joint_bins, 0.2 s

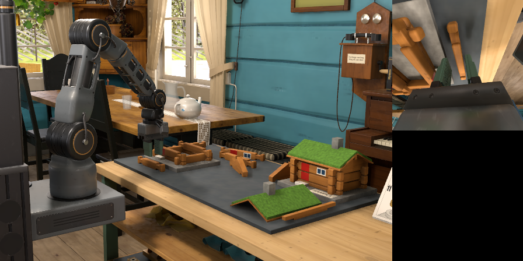R joints -16 9 127 0 44 -77, 394 93 72, 1 0 -100, -100 -4 -1, 31. Torso joints 447. Base. Camera -503 -1430 487, 57 80 -19, 82 -58 0

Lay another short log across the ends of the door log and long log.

128 128 129 128 127 128 85 128 128 128 128
